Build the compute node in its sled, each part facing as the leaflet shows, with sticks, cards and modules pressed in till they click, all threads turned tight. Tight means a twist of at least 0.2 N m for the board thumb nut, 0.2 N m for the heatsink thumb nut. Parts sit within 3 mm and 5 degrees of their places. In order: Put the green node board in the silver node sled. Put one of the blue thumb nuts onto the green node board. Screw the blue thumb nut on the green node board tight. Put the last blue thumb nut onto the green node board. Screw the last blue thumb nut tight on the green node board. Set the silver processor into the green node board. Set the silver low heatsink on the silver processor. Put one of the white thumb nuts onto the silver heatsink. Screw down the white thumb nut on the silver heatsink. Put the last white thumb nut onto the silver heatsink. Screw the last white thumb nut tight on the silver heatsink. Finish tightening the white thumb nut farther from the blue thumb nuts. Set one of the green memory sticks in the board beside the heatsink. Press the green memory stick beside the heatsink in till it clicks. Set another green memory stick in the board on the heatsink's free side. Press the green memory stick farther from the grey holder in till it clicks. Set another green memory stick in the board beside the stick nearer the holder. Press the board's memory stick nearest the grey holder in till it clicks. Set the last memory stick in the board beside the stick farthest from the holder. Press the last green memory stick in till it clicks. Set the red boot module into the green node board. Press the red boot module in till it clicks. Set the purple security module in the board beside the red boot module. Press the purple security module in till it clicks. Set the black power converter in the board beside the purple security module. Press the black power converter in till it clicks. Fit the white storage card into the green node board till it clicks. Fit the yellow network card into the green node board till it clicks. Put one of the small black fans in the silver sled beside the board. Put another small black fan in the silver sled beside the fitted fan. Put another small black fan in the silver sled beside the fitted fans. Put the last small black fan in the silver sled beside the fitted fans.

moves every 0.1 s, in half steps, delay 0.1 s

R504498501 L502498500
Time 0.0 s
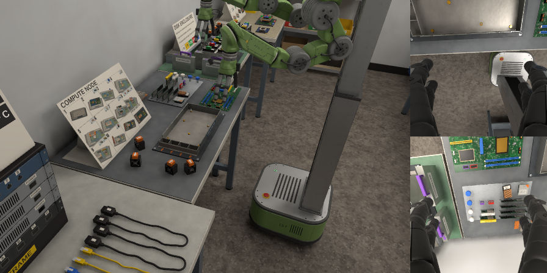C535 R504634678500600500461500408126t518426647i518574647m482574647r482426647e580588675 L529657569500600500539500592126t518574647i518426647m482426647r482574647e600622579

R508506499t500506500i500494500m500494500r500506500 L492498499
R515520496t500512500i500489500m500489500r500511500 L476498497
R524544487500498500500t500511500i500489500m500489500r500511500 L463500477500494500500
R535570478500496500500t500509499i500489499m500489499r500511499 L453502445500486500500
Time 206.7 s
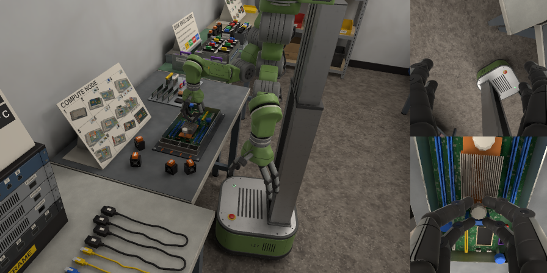C535 R493694572500600500403500524012t518486647i518514647m482513647r482486647e551653618 L543667440500600500427500568126t518574647i518426647m482426647r482574647e559629512

hold
R503500503
hold
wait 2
R501496503500452500500
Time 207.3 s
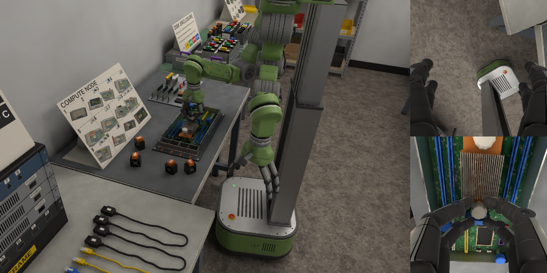C535 R493694572500600500403500524012t518486647i518514647m482514647r482485647e551654618 L543667440500600500427500568126t518574647i518426647m482426647r482574647e559629512

R501496503500402500500
R502496501500384500500
R504498502500384500500
R502498501500384500500
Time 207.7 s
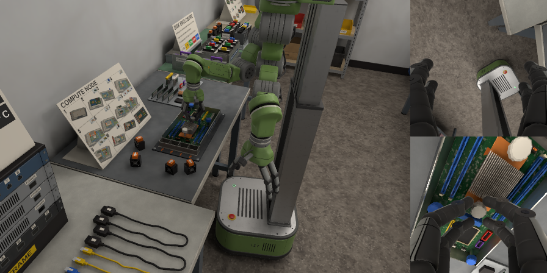C535 R493693573500600500406500467012t518486647i518514647m482514647r482485647e551653618 L543667440500600500427500568126t518574647i518426647m482426647r482574647e559629512

R501500503500384500500
R501498503500384500500
R501498503500384500500
R502498501498384499500
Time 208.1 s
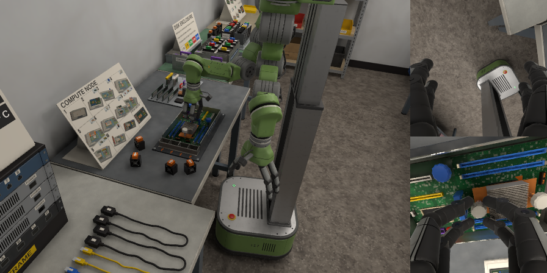C535 R493693573500600501465501406012t518486647i518514647m482514647r482485647e552651619 L543667440500600500427500568126t518574647i518426647m482426647r482574647e559629512

R504500502500384500500
R502500501500384500500
R502498501500384500500
R502498501500384500500
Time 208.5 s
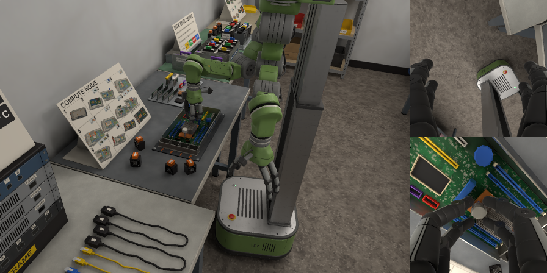C535 R493693573500600500549500413012t518486647i518514647m482514647r482486647e552649619 L543667440500600500427500568126t518574647i518426647m482426647r482574647e559629512

R504500502500384500500
R504498502498384499500
R501498503500384500500
R501498503499384502500
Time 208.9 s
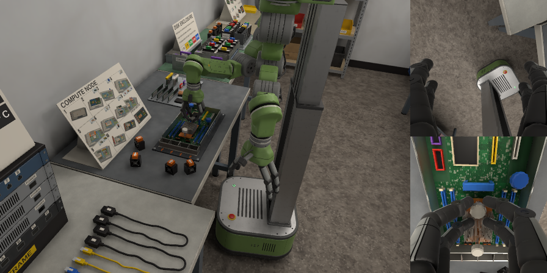C535 R493693573501600500600499493012t518486647i518514647m482514647r482486647e552646619 L543667440500600500427500568126t518574647i518426647m482426647r482574647e559629512

R502500501499384502500
R502500501500384500500
R504498502500384500500
R503498503500384500500
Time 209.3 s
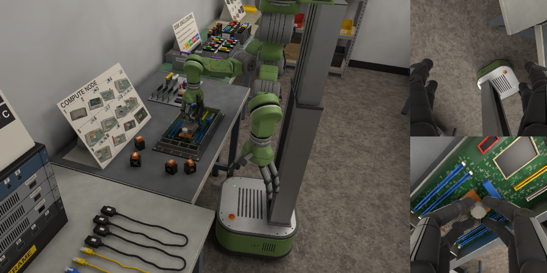C535 R493693572500600500577500564012t518486647i518514647m482514647r482485647e553644620 L543667440500600500427500568126t518574647i518426647m482426647r482574647e559629512

R501498503500384500500
R501498503500384500500
R502498501498384499500
R502500501498384499500
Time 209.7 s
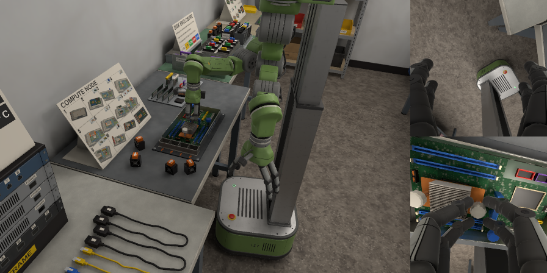C535 R493693573500600501500499600012t518486647i518514647m482514647r482486647e553641620 L543667440500600500427500568126t518574647i518426647m482426647r482574647e559629512

R501500503500384500500t500503500i500497500m500497500r500503500
R502500501499384502500t500505500i500495500m500495500r500505500
R504500502500390500500t500505500i500495500m500495500r500505500
R502500501500428500500t500505500i500495500m500495500r500505500
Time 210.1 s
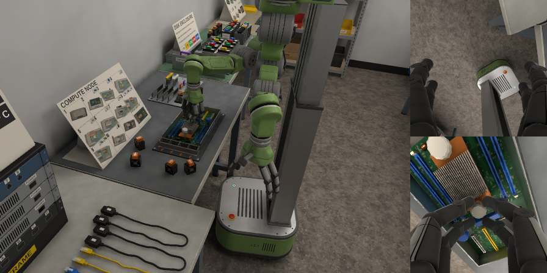C535 R493694573500600500423500564008t518488647i518512647m482512647r482487647e553638620 L543667440500600500427500568126t518574647i518426647m482426647r482574647e559629512

R502500501500478500500t500505500i500495500m500495500r500505500
R501500503500540500500t500505500i500495500m500495500r500505500
R501500503500590500500t500506497i500490496m500490496r500509496e500494500 Le501502498
R501500503500612500500t500518489i500474484m500473484r500526484
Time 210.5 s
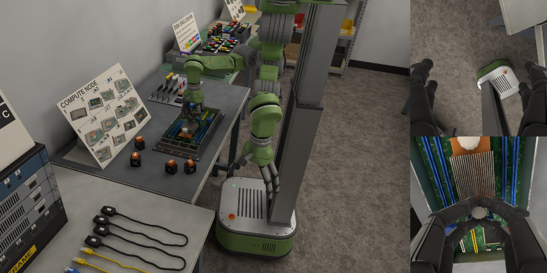C535 R493694572500600501413500549000t518493647i518507647m482508647r482493647e553637620 L543667440500600500427500568126t518574647i518426647m482426647r482574647e559629512

R503498503499616502500t500533477i500457465m500457465r500542466
R503498503499618502500t500537472i500453457m500452456r500547457
R502498501500618500500m500453457r500546458
R502496501500616500500r500546459
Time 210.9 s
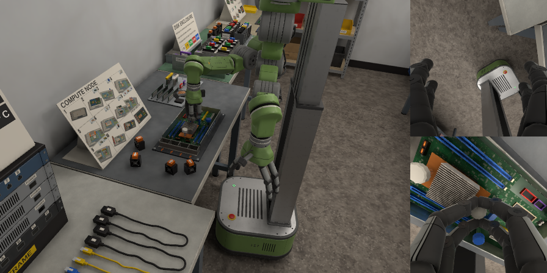C535 R493694573500600500480500598000t519495646i518504645m482505646r482496645e554638620 L543667440500600500427500568126t518574647i518426647m482426647r482574647e559629512

R503496503500616500500i500454458
R502498501500616500500
R502498501500616500500
R503496503500616500500
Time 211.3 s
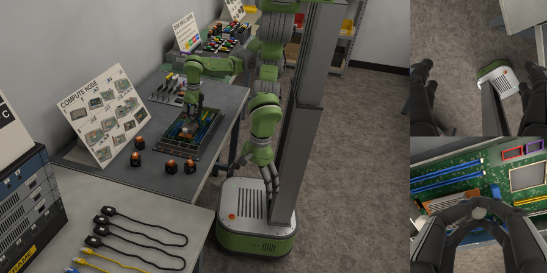C535 R493694572501600500562500578000t519496646i518504645m482505646r482496645e553641620 L543667440500600500427500568126t518574647i518426647m482426647r482574647e559629512

R503498503500616500500
R502498501502616501500
R502498501502618501500
R501498503500616500500
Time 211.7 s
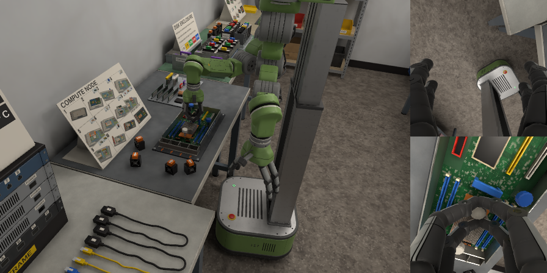C535 R493694572500600500600500492000t519496646i518504645m482505646r482496645e553645620 L543667440500600500427500568126t518574647i518426647m482426647r482574647e559629512

R501498503500616500500
R501498503500616500500
R503498503500616500500
R503498503500616500500
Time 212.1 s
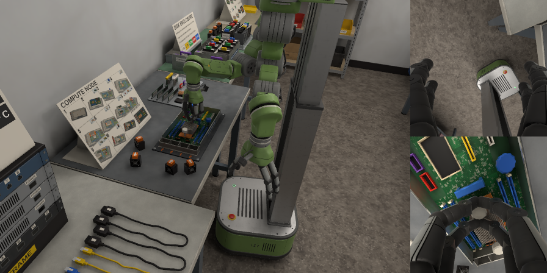C535 R493694573500600500557500418000t519496646i518504645m482505646r482496645e552648619 L543667440500600500427500568126t518574647i518426647m482426647r482574647e559629512

R501498503500616500500
R504498502500616500500
R504498502500618500500
R501498503500616500500
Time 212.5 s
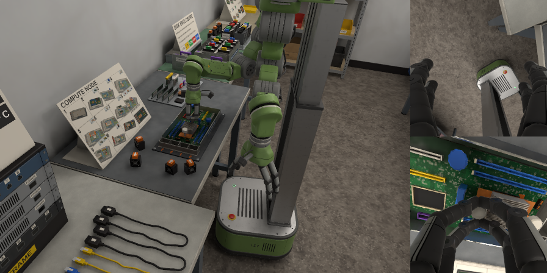C535 R493694573500600500473500404000t519496646i518504645m482505646r482496645e552650619 L543667440500600500427500568126t518574647i518426647m482426647r482574647e559629512

R501498503500616500500
R504498502500616500500
R503498503500616500500
R501498503500616500500
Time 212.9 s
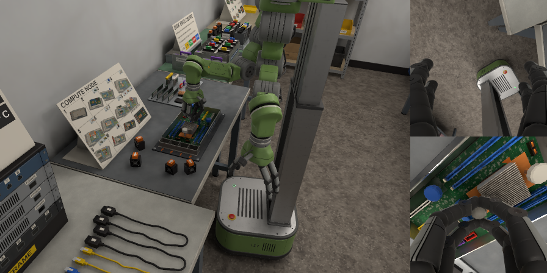C535 R493694573500600500414500449000t519496646i518505645m482505646r482496645e551651619 L543667440500600500427500568126t518574647i518426647m482426647r482574647e559629512

R502498501500610500500t500535474i500454459m500453458r500545460
R504496502499570502500t500526482i500463472m500463471r500535473
R503498503499530502500t500507495i500487492m500487492r500512493
R501498503500510500500t499492500i500507500m500506500r500492501
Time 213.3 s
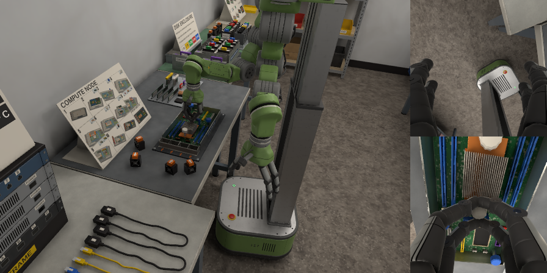C535 R493694573500600500402500520000t519496646i518505645m482505646r482496645e551653619 L543667440500600500427500568126t518574647i518426647m482426647r482574647e559629512

Rt499491501i500509501m500508501r500490502
hold
R504498502i500508502m500505501r500494501
Ri500504501
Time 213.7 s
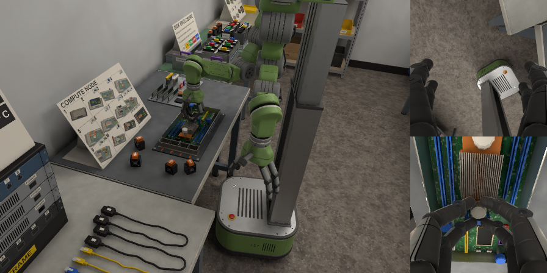C535 R493694573500600500403500525008t518487646i518511646m482511646r482488647e551653619 L543667440500600500427500568126t518574647i518426647m482426647r482574647e559629512

Ri500501500
hold
R503498499
hold
hold
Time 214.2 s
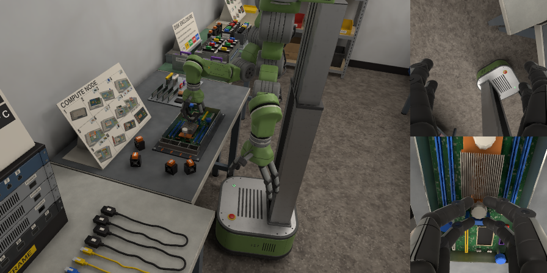C535 R493694572500600500403500524012t518486647i518514646m482514647r482486647e551653619 L543667440500600500427500568126t518574647i518426647m482426647r482574647e559629512

R501498503
hold
R501498503500474500500
R502496501500426500500
R502496501500394500500
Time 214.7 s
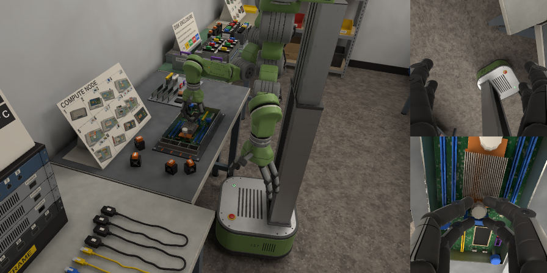C535 R493693572500600500400500509012t518486647i518514646m482514647r482486647e551652619 L543667440500600500427500568126t518574647i518426647m482426647r482574647e559629512

R504498502500386500500
R502500501500386500500
R501500503499384502500
R501498503499382502500
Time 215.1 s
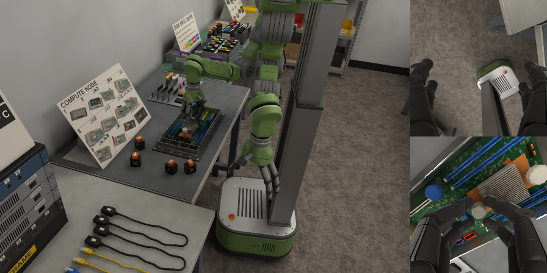C535 R493693572500600500436500423012t518486647i518514646m482514647r482486647e552651619 L543667440500600500427500568126t518574647i518426647m482426647r482574647e559629512

R501498503500384500500
R502498501500384500500
R504500502500384500500
R504498502500384500500
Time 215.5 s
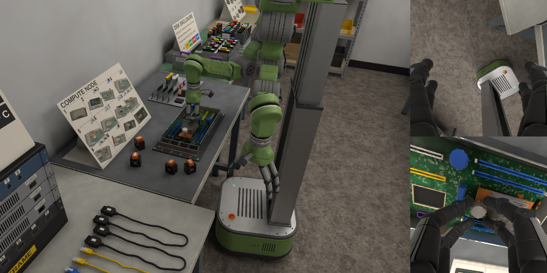C535 R493693572500600500519500402012t518486647i518514646m482514647r482486647e552649619 L543667440500600500427500568126t518574647i518426647m482426647r482574647e559629512

R502498501500384500500
R502498501500386500500
R502500501500386500500
R501500503500384500500
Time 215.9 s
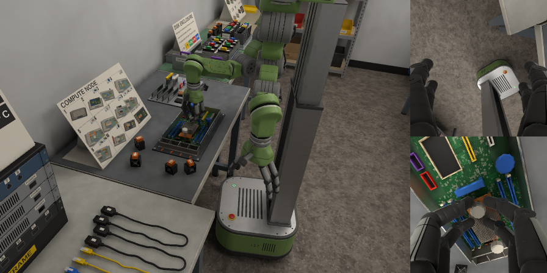C535 R493693572500600500581500442012t518486647i518514646m482514647r482486647e552647619 L543667440500600500427500568126t518574647i518426647m482426647r482574647e559629512

R501498503500384500500
R501498503499384502500
R502498501499382502500
R504500502500384500500
